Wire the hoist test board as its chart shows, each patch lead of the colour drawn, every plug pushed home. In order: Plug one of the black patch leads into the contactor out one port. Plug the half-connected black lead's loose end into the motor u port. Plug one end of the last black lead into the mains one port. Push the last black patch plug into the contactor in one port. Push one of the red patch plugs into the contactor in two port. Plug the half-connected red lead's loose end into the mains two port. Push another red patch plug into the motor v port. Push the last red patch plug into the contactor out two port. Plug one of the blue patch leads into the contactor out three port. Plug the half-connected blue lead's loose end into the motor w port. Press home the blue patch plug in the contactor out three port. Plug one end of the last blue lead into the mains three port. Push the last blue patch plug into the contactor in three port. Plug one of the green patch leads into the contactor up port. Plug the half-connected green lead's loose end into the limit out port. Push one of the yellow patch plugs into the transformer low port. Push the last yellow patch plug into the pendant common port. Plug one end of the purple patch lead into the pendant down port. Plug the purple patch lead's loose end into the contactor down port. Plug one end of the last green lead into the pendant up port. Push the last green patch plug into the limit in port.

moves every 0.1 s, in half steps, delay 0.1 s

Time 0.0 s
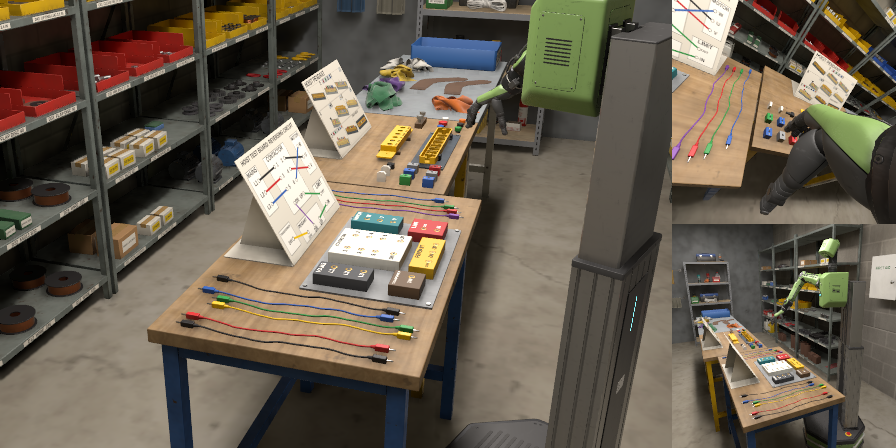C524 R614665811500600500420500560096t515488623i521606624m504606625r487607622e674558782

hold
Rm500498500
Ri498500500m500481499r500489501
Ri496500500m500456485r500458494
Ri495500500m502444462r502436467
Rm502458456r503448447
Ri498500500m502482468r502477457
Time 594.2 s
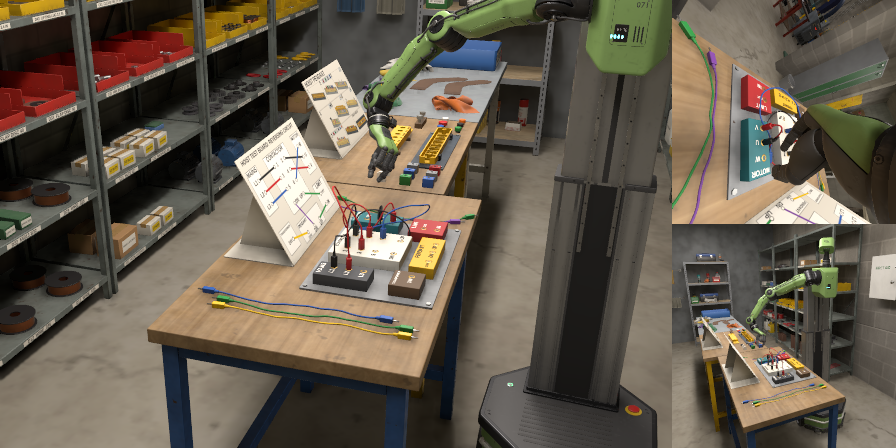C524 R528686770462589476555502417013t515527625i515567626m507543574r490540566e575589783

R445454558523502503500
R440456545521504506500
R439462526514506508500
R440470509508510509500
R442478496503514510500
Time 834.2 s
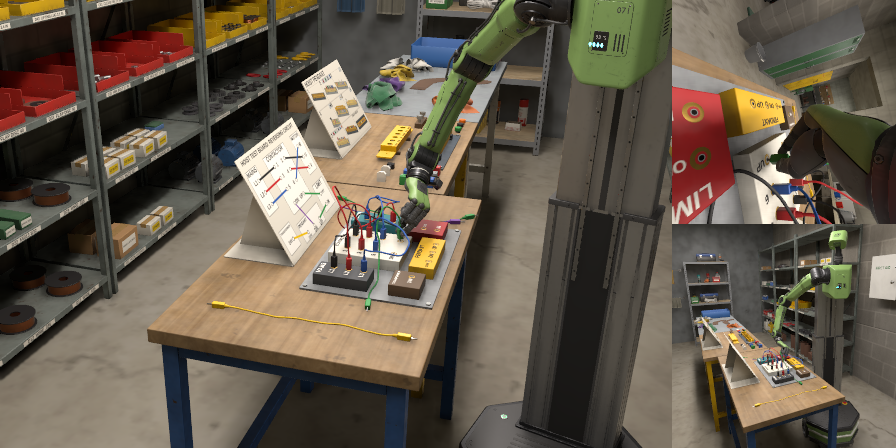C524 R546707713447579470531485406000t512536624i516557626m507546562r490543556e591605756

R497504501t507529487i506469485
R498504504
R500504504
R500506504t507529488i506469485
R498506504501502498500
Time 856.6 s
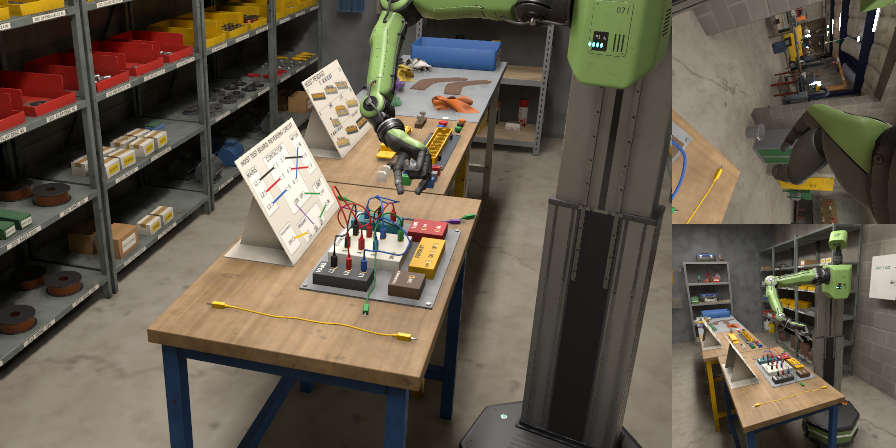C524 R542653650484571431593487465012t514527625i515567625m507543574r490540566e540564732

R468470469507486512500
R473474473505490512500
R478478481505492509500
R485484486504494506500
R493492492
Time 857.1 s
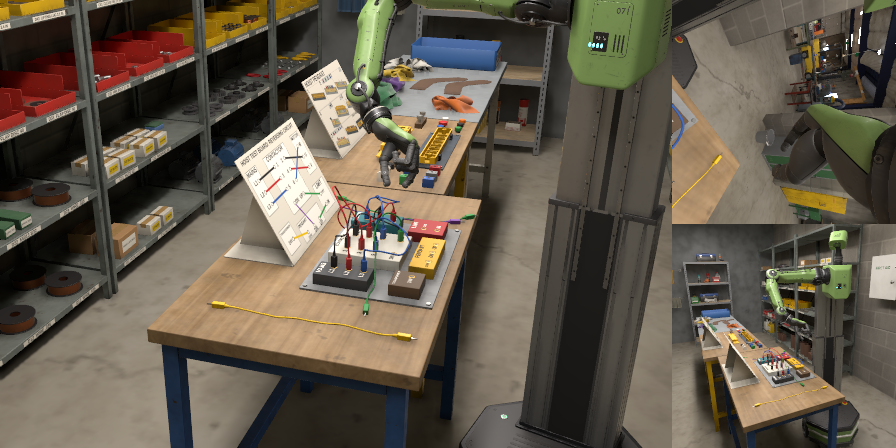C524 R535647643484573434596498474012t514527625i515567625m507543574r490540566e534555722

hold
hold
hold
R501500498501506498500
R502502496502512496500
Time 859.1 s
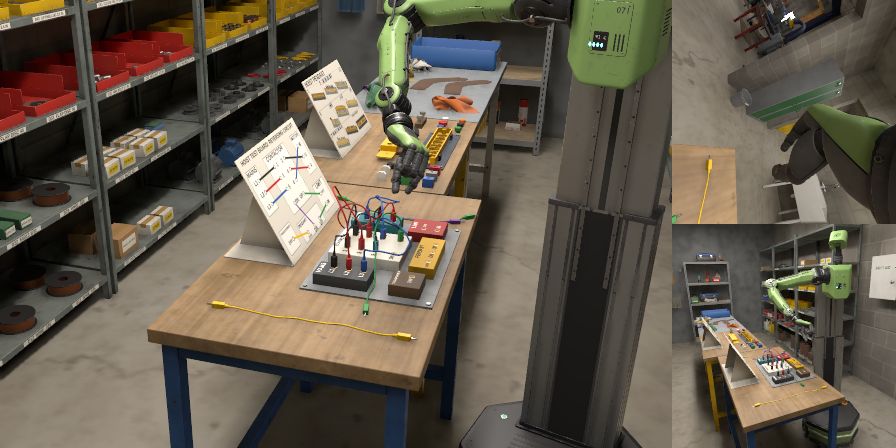C524 R539649637471581449554471421012t514527625i515567625m507543574r490540566e545574738

R511496487497524483500
R511496487495524482500
R509496487495522482500
R509494487494522484500
R509494487495522484500
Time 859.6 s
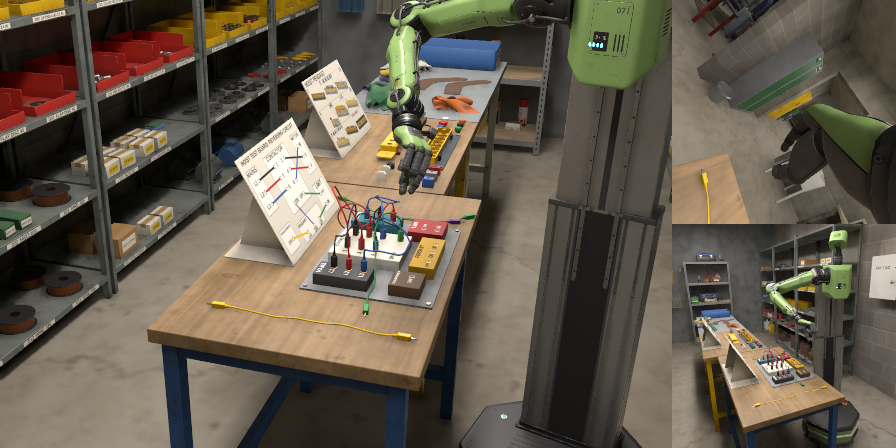C524 R541648633473584453531461413012t514527625i515567625m507543574r490540566e550582741

R511492487495522482500
R511492487495522482500
R511492487495522482500
R511490487494522481500
R511490487494522481500
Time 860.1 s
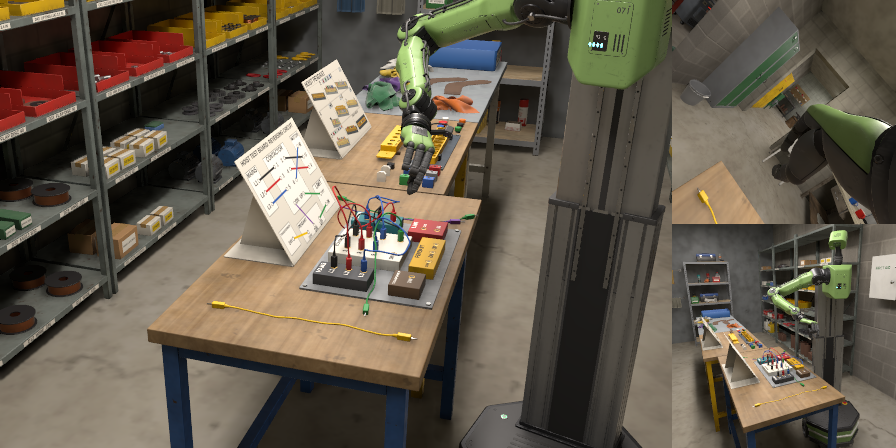C524 R544645630478586454506454412012t514527625i515567625m507543574r490540566e555589742

R511490487494522481500
R511488487494520481500
R511488487492520480500
R510488489492520480500
R510488489494520481500
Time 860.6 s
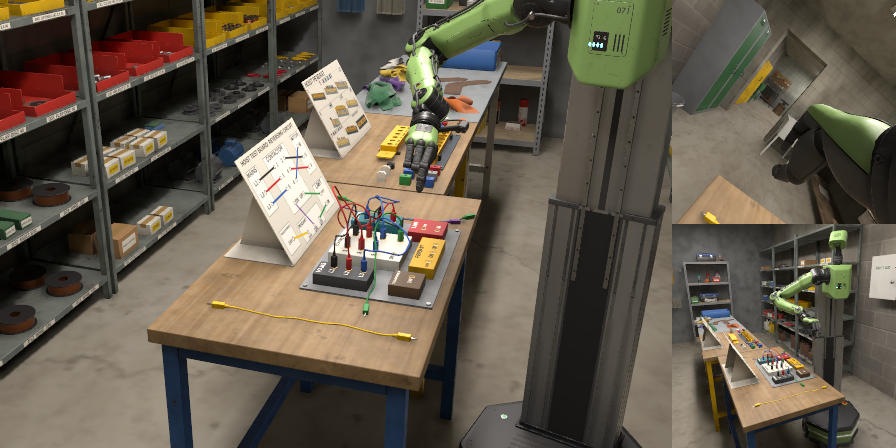C524 R547643627484586452480449416012t514527625i515567625m507543574r490540566e561598743

R509488491494516484500
R507492490494514486500
R505492494495510488500
R504494495497508492500
hold
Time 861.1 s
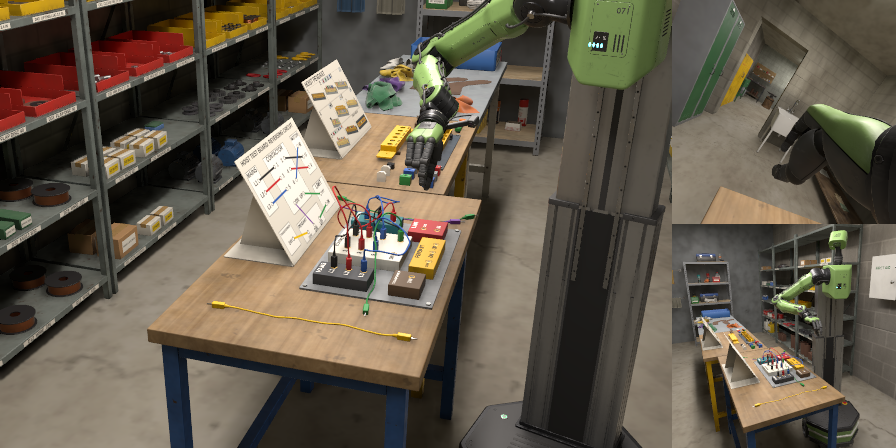C524 R549640625489586449465449421012t514527625i515567625m507543574r490540566e564602742

hold
hold
B500500496
B500500482
B500500463
B500500447
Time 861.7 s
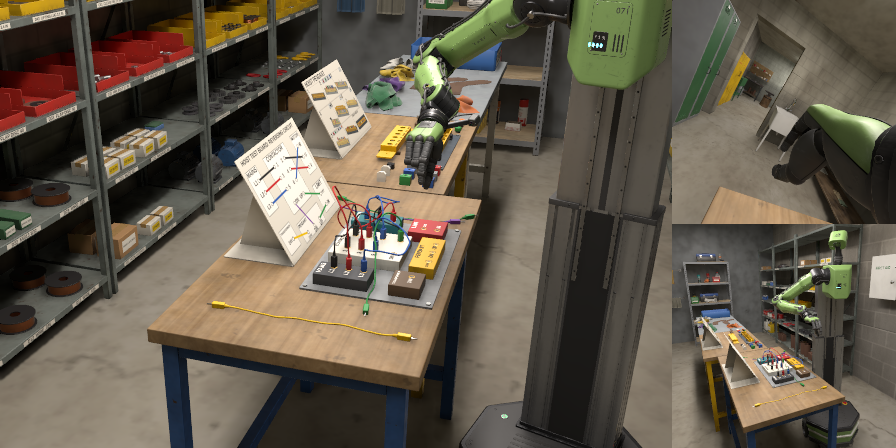C524 R547640628487586450462449423012t514527625i515567625m507543574r490540566e567603747

B500500438
R499500502 B500500436
B500500441
R501500498 B501500453
B501500470
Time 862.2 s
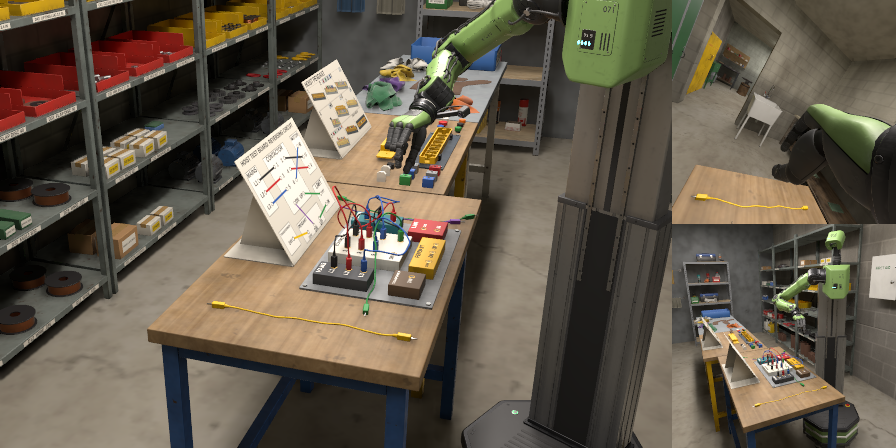C524 R538640654477586454446449433012t514527625i515567625m507543574r490540566e582602765

hold
hold
R500500498
hold
hold
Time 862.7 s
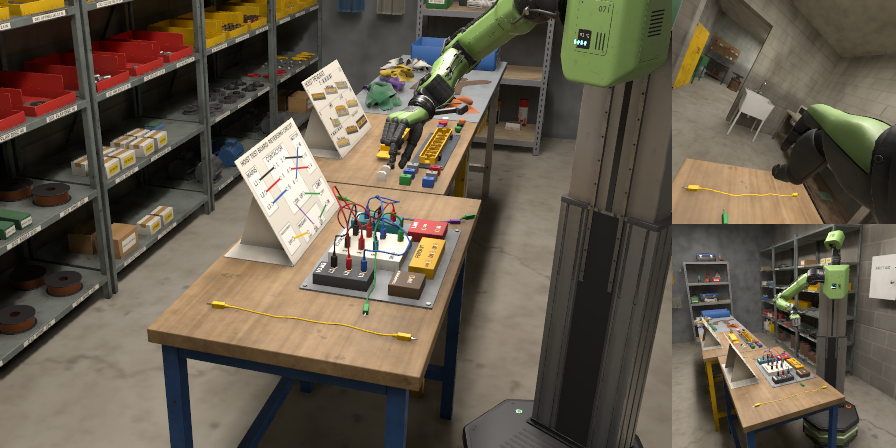C524 R537640658475586455444449435012t514527625i515567625m507543574r490540566e584603766

hold
R502504500
R504510501498502500500
R500518498496504499500
R496522497494508499500
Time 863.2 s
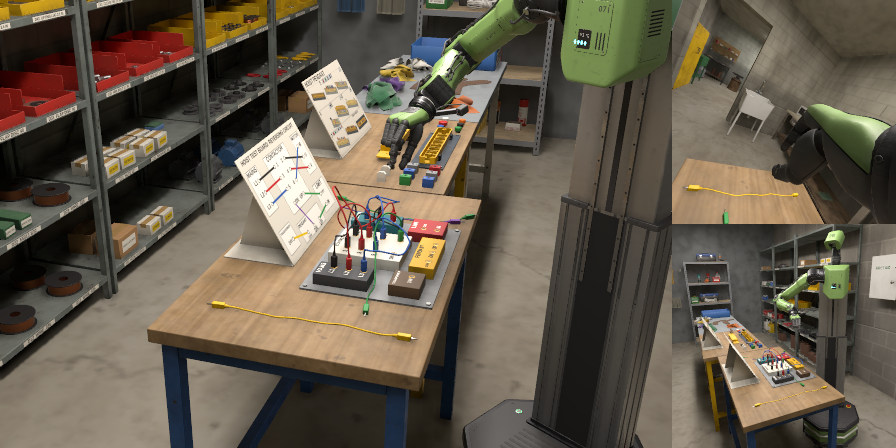C524 R537642658475585454443449436012t514527625i515567625m507543574r490540566e587606765

R491528494492514497500
R486532489490518496500
R481536480490520496500
R483540471491522494500
R487544457491522492500
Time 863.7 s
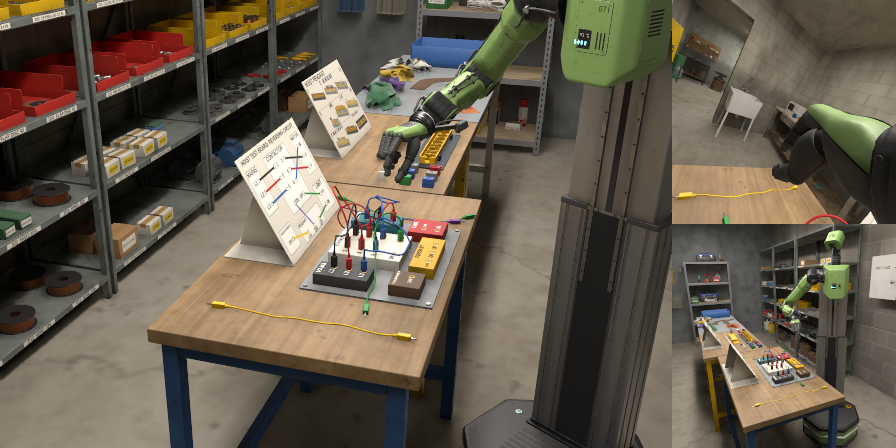C524 R534650655471582451433446449012t514527625i515567625m507543574r490540566e601623753

R494544444490522488500
R499544435489520484500
R502544431489516482500
R505546436487512481500
R506544444485510481500
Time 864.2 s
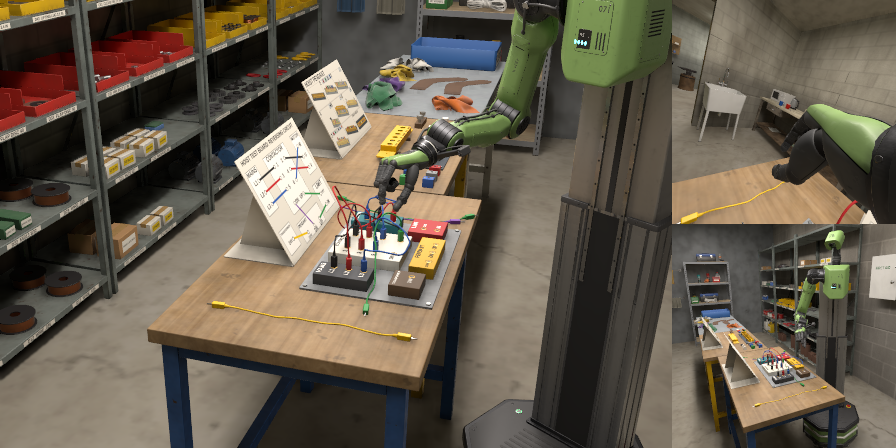C524 R533662639473581448419452466012t514527625i515567625m507543574r490540566e615638726

R504546456483510479500
R501548470483510479500
R496552487483512481500
R489556502483512481500
R482558523483514481500
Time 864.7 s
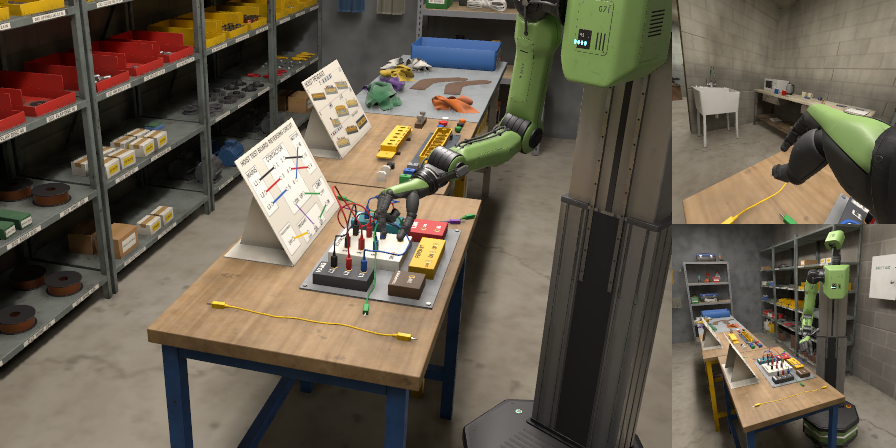C524 R533675630482577439409464482012t514527625i515567625m507543574r490540566e616641716

R477558539483514481500
R475560550483514481500
R475562552485516481500
R475562548487514481500
R476564543489514484500
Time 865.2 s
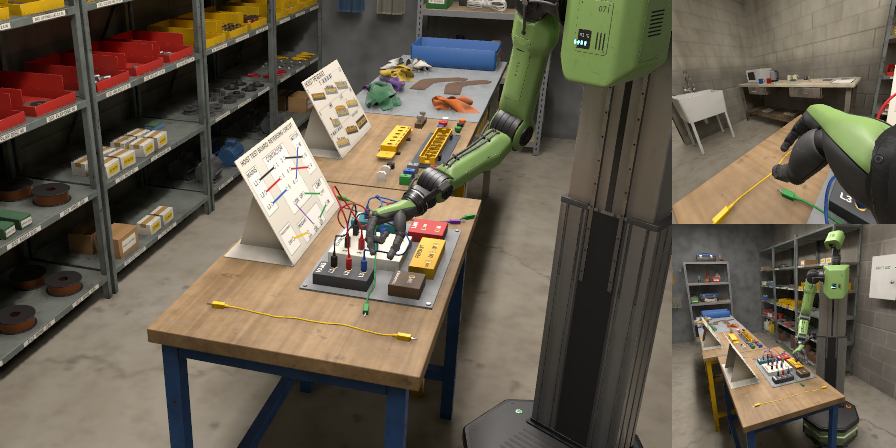C524 R528690641486570430402479499012t514527625i515567625m507543574r490540566e610639721

R482566531493514484500
R490566521497512483500
R499560504498510486500
R505554495502506488500
R508542489504504490500
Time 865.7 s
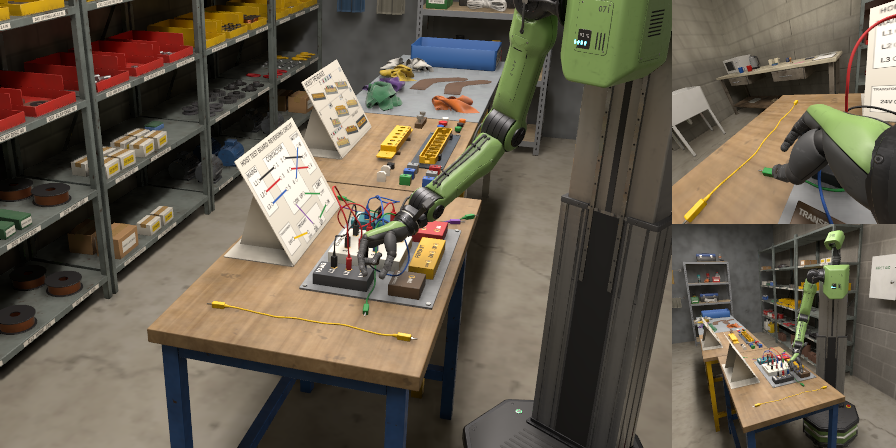C524 R525706646488568427401492510012t514527625i515567625m507543574r490540566e606640716

R508530489503502492500
R507518493r500500501
hold
hold
hold
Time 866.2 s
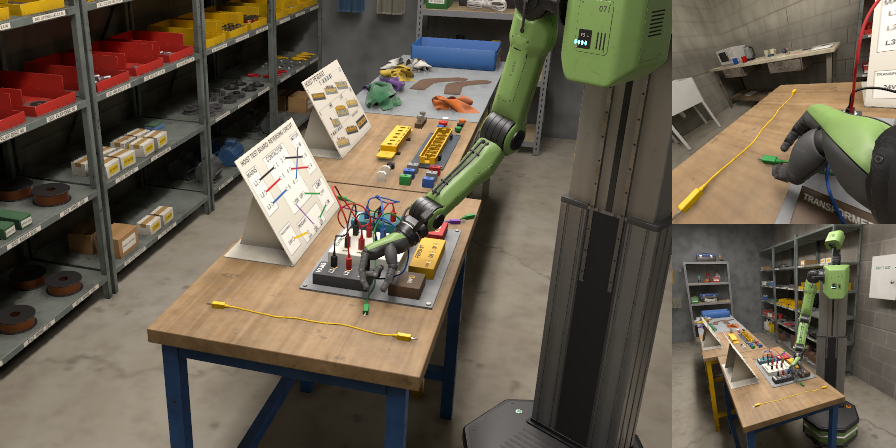C524 R526711644490570430401496510012t514527625i515567625m507543574r490540567e605640713

R503506494
R501506492
R500506490r500500499
R500506488498502498500
R498506486
R497506485498502498500
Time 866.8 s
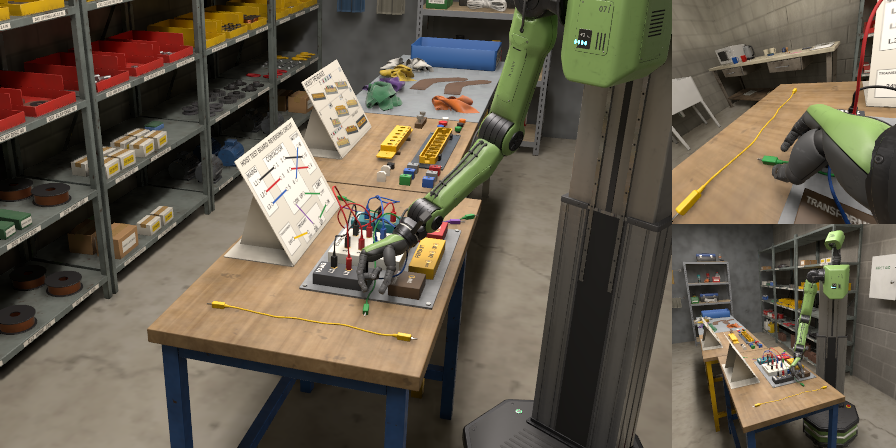C524 R525712643490570430401497511012t514527625i515567625m507543574r490540566e603640710

R494504487
R494504487500500498500
R494504487500500498500r499499500
R494506487
R494506487502500498500
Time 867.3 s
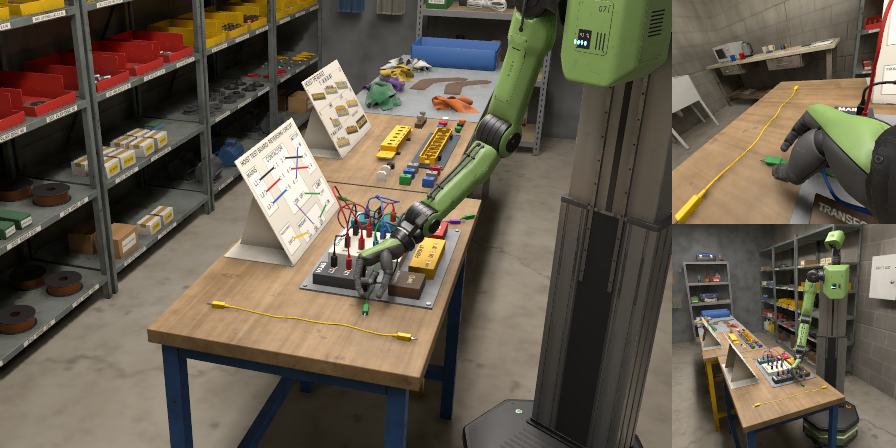C524 R523714640490571430401498512012t514527625i515567625m507543574r490540566e601640706

R494506489503500496500
R497510491r501501500
R499512494503500496500
R499512494503500496500
R499512496
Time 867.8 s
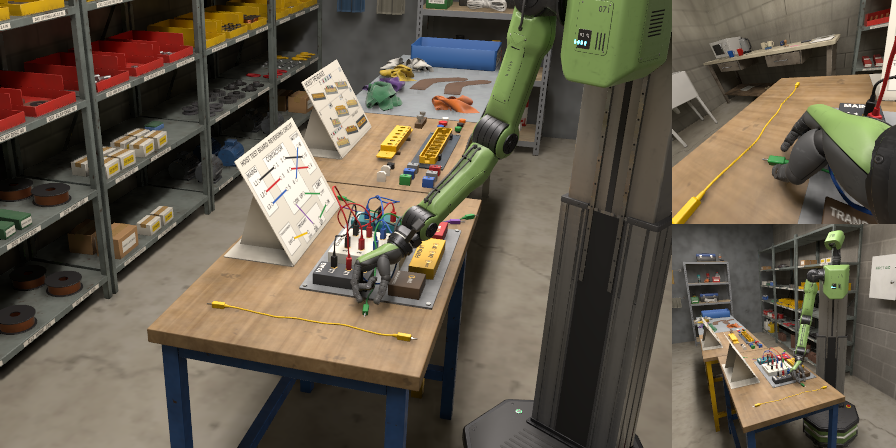C524 R522716638492572431401500512012t514527625i515567625m507543574r490540566e598640702

R499510496500500498500
R499508496
R499506496
R499506496
R499506496
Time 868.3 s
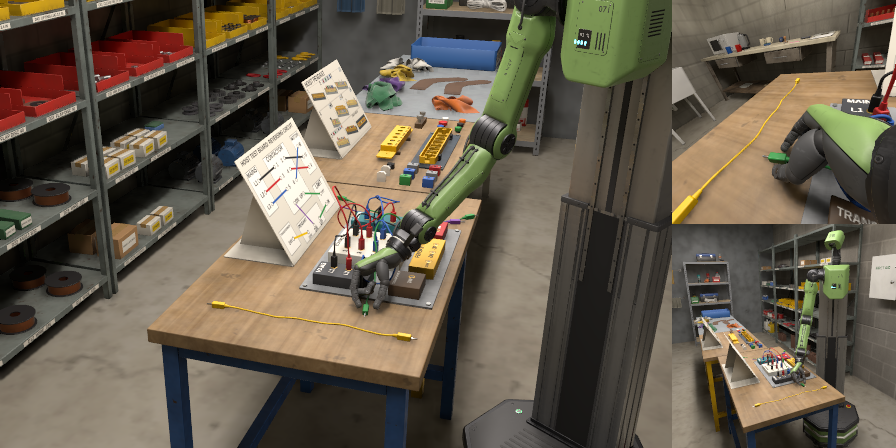C524 R522719637492573432401501512012t514527625i515567625m507543574r490540566e596639700

R500506498
hold
R502504500
hold
R502506498
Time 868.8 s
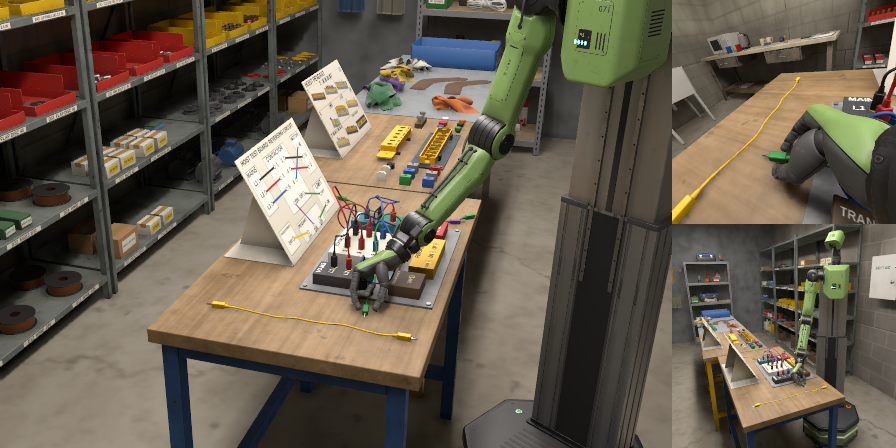C524 R522720636492573432401501512012t515528625i515567625m507543574r490540566e595639699

R502506498500500502500
hold
R502508500500500500500
hold
Rt499505500i500495500
hold
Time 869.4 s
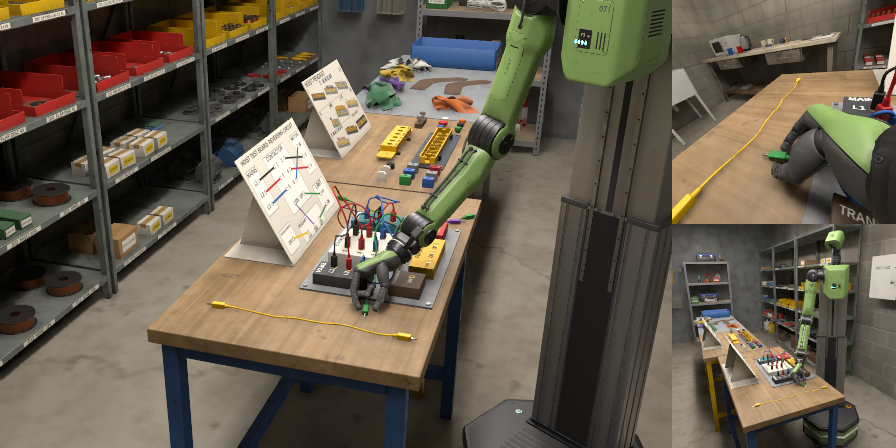C524 R522720636492572431401500512012t516528625i515566625m507543574r490540566e595639698

Rt499505500
Rt499506500i501494500
Ri500494500
Rt498506500i500494500
Rt498507499i500493499
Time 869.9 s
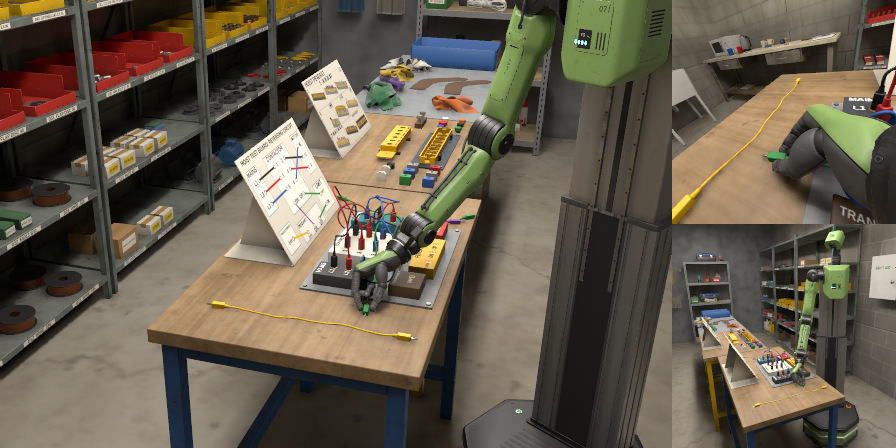C524 R522720636492572431401500512002t517535625i516561626m507543574r490540566e595639698

Rt499506498i501493498
Rt500514494i502485494m500500498r500500498
Rt501522491i504477490m500500497r500500497
R504506499t501524490i504477490m500500497
R504504499m500500497r500500497
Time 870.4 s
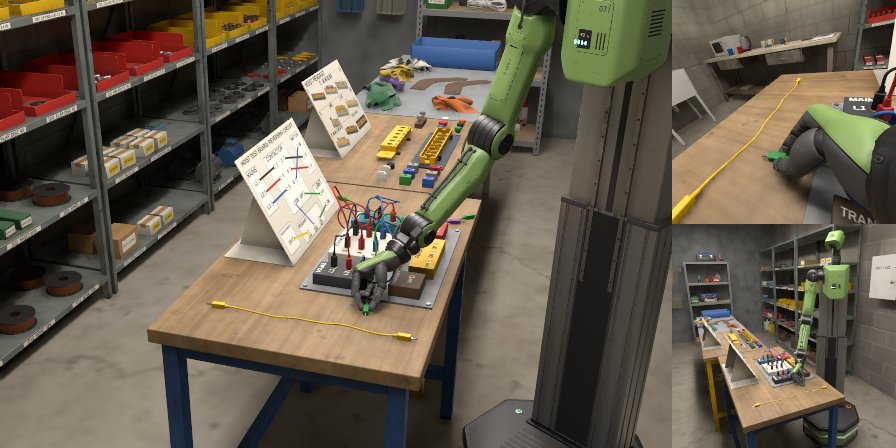C524 R522720636492572431401500512000t517537624i517559626m507543572r490540563e595639698

R502500498m500500497r500500497
R502496498t501522491m500500497
R502492500i501476489m500500497r500500497
R502488500t502515494i500483493m500500497
R500486502t503510497i499489496m500500497r500501497
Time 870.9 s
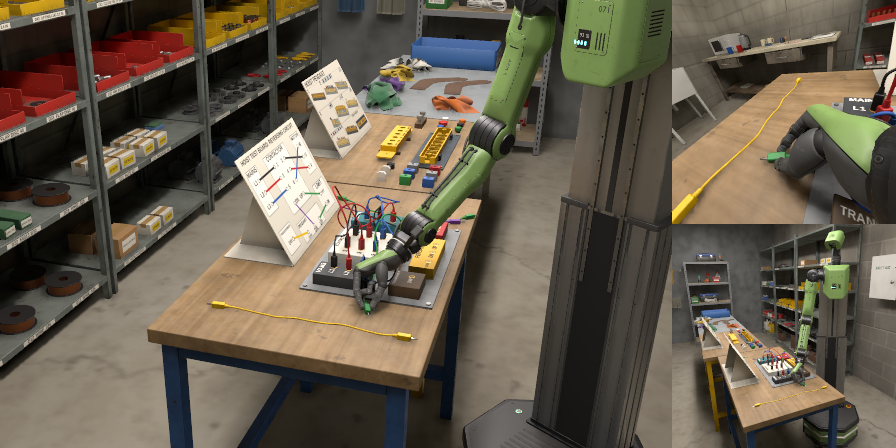C524 R522719636492572432401501512000t514537624i519559626m507543567r490541559e597639700

R500486502498500500500m500500497
R502486502498500502500t504511497i500489496r500501498
R502488502496500501500m500501498r500501498
R501488504495500503500
R503486507495500503500
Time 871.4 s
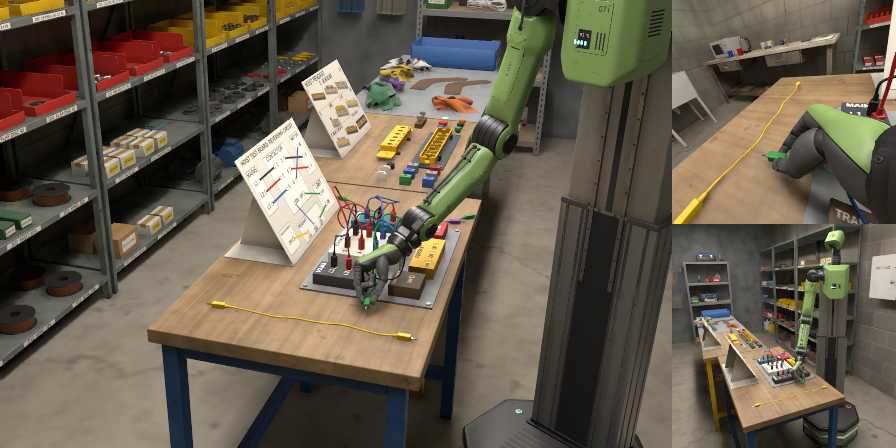C524 R522715637491571430401500512001t518536625i516559626m507544563r490542556e599640703

R503486509495500503500
R501486506493502503500
R501484506493502503500
R503484509493502503500
R502484511491502503500
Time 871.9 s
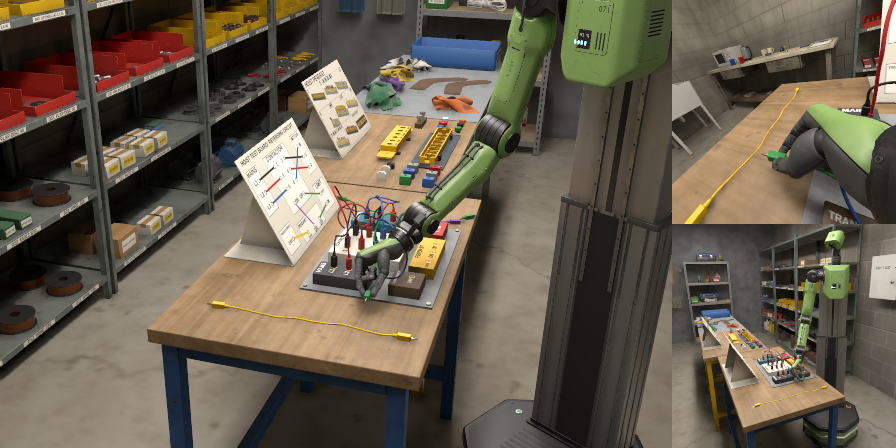C524 R522711639489567426401498513001t518536625i516559626m507544563r490542556e601640707

R500484510491502505500t500512496m500501499r499501500
R502484511491500505500
R502484511491500505500
R502486511489500504500
R502486511489500504500
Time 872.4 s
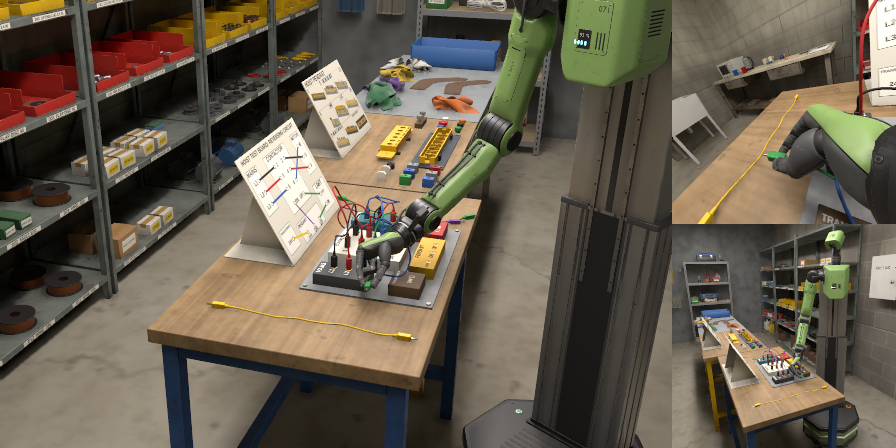C524 R522707641486560421401495515001t517536625i516559626m507545562r489543556e603640711

R503490509493500503500
R501492506496500501500
R501496504496500501500
hold
hold
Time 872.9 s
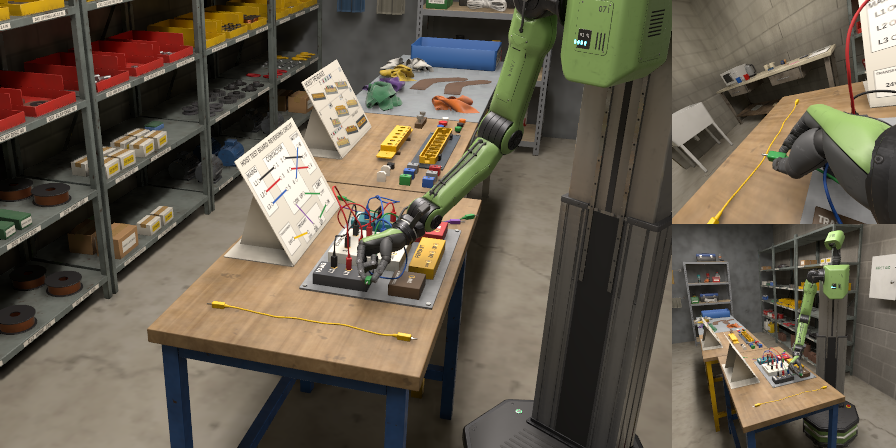C524 R523705643484556419401494515001t517536625i516559626m507545562r489543556e604640713

hold
R518492501503496505500
R540484505506490509500
R561476509507486516500t500511496
R573468511509484520500
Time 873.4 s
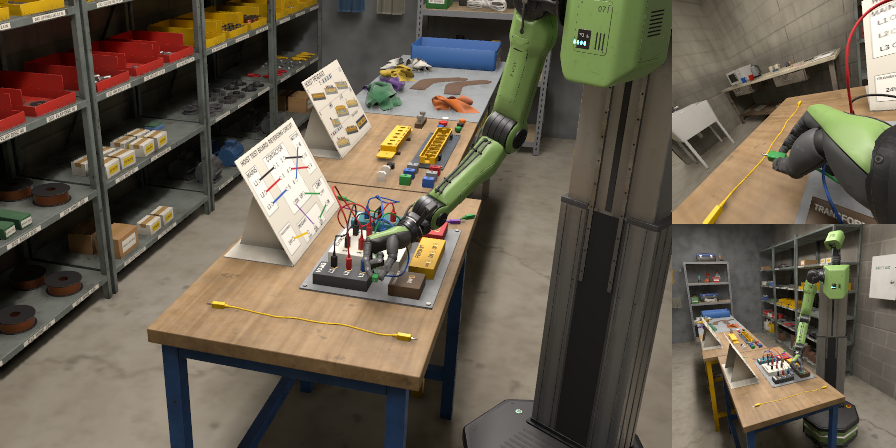C524 R530702644486558420401487509001t517536625i516559626m507545562r489543556e610640718

R582462516512482522500t500512496i502488496
R588458521514482525500t500515495i502486495
R585456527514482527500t500517494i503483494
R580456532514482527500t501519493i504481493
R573458537516482527500t501521492i504479491
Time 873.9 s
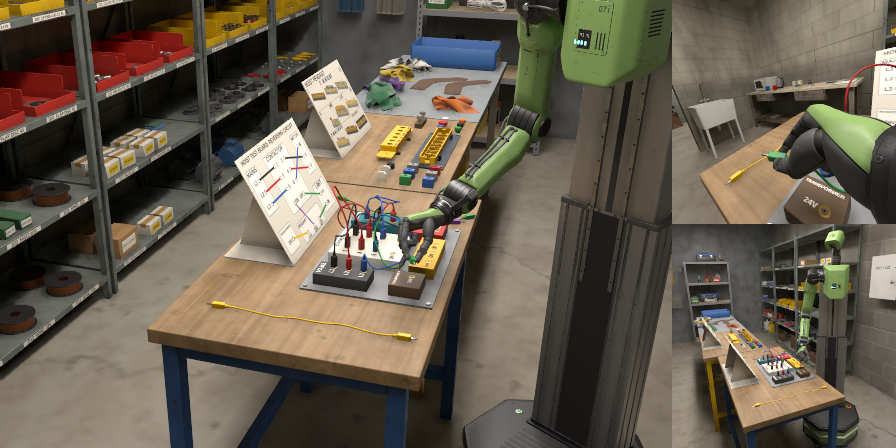C524 R551692650484565425406466490001t517536624i517558626m507545562r489543556e628636732

R566462540516484527500t502523491i504477490
R559470543516484527500
R553476546516484527500t504523491
R546484549518484527500
R540492552518484525500t504520492i504481492
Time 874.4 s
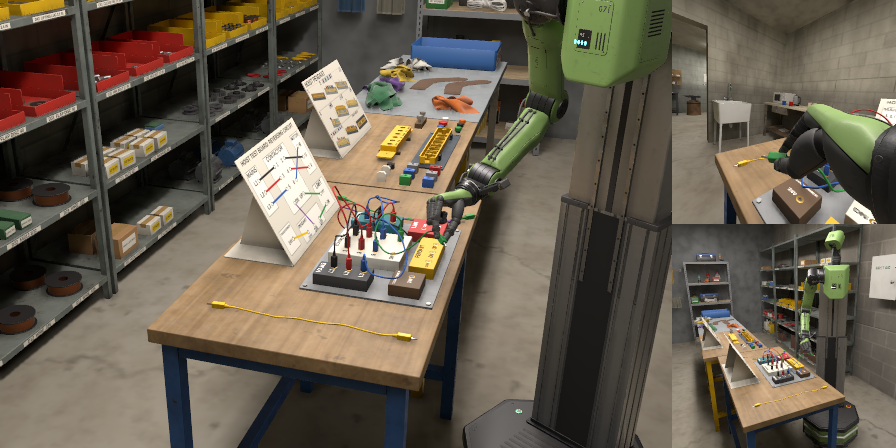C524 R566685661478571434420447470001t515536624i516558625m507545562r489543556e639627745

R535504555518484524500t503513496i502488496
R528514558518484524500t502511497i501490497
R524520561518484524500
R521522563518484524500
R519520564520482524500i502489496
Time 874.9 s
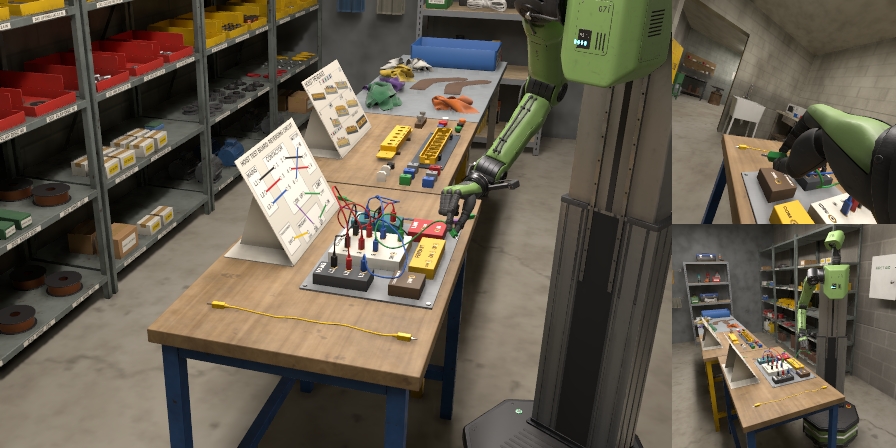C524 R574688677471576442439439450001t517536625i516559626m507545562r489543556e639619756

R517518564521482522500
R516514562521482522500
R514512559520482524500
R512510559520482524500
R510508559518482524500
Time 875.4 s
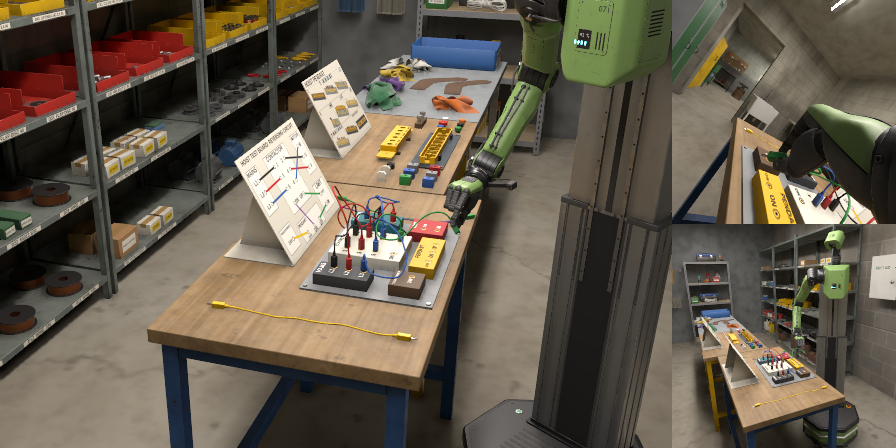C524 R577692694463579451462439430001t517536625i516559626m507545562r489543556e634612765

R508504558518482524500
R504502558518480524500
R502500555518480524500
R501500555518480524500
R501498553518480524500
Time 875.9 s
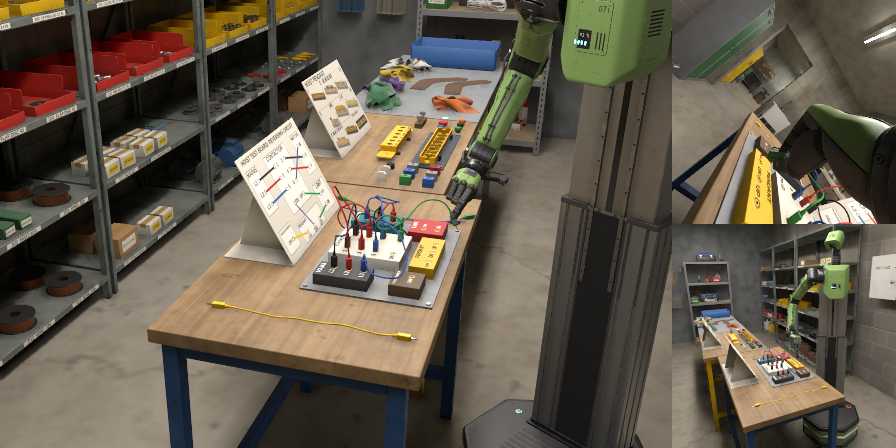C524 R578693709454578457489447416001t517536625i516559626m507545562r489543556e628605772

R497496550518480524500
R496494548516478523500
R494492548516478523500
R494492546516478523500
R492492543516478523500
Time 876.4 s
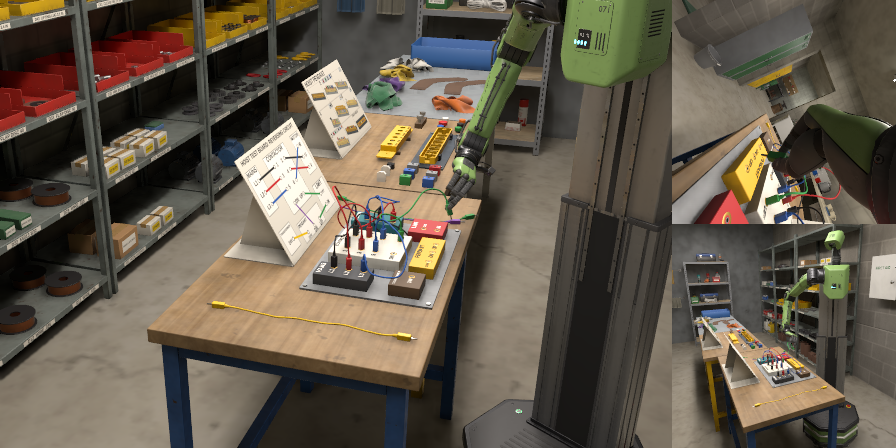C524 R577691722446573459516461409001t517536625i516559626m507545562r489543556e621598777

R491490541516478523500
R489490541515478521500
R487490538515478521500
R486492536517480521500
R482496531517480521500
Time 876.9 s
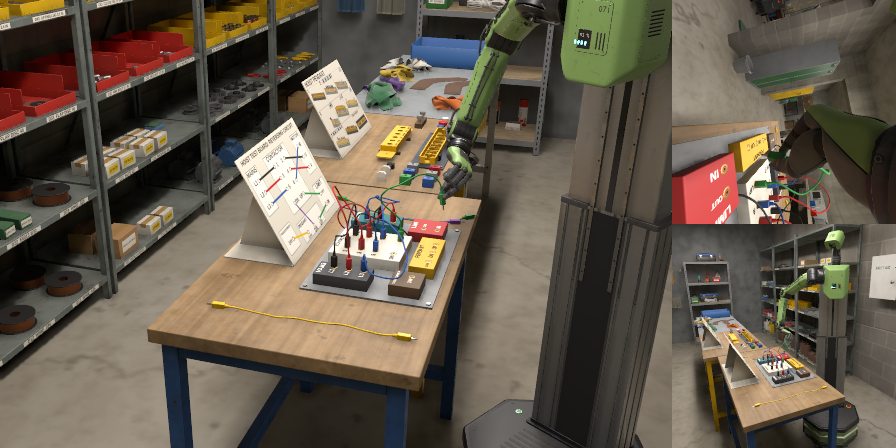C524 R573688732441568457540479411001t517536625i516559626m507545562r489543556e613591780

R481500525517484519500
R481508517518490513500
R478516508517498509500
R480524500515508505500
R483530493514514500500
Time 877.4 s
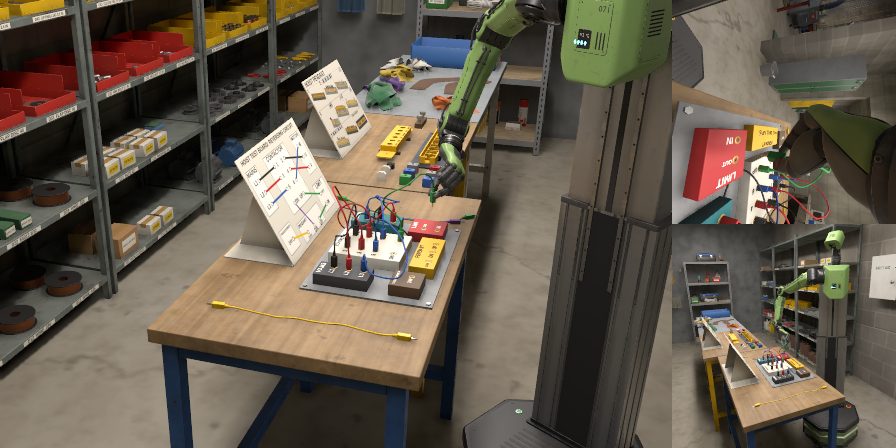C524 R568691737436567464547497412001t517536625i516559626m507545562r489543556e609589781

R489534492512518500500
R491534494508520499500t502512496i502488496
R496532497504520499500t501511496i501489496
R499528496504518499500
R501522496502514500500
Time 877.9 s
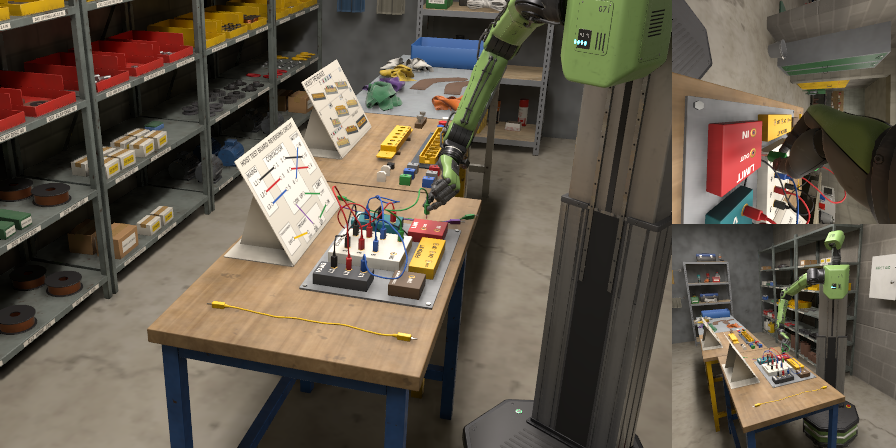C524 R566699736432570479532503405001t517536624i516559626m507545562r489543556e615596778

R501516494500510500500
hold
hold
R500500500
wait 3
R498502498498502502500
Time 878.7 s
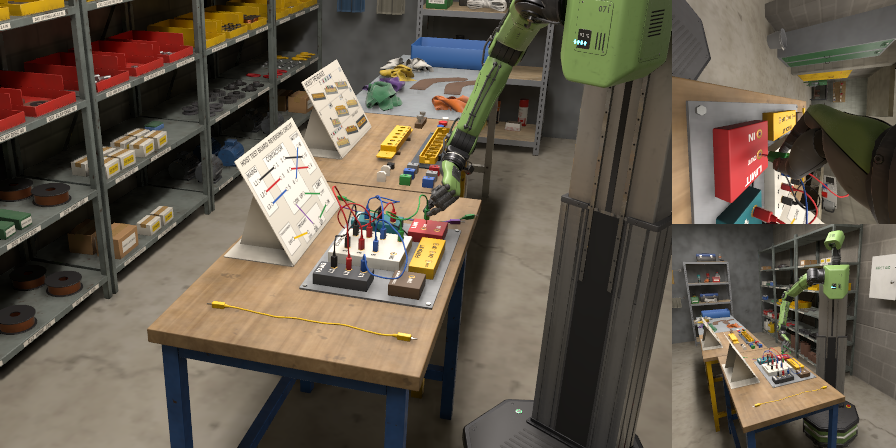C524 R566702735431570482528503404001t517536624i516559625m507545562r489543556e617599776

R497506495493502505500
R497506495495504505500
R497506495498504502500
R497506495
R497506495500504500500
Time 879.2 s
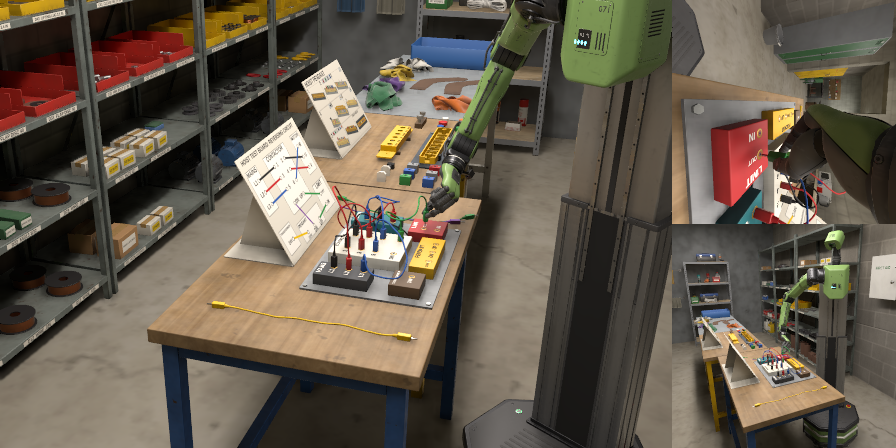C524 R565703734429568482525501403001t517536624i516559625m507545562r489543556e618602774

R499504496
R499504496500502500500
R498504498500502500500
R498504498500502500500
R498504498500502500500
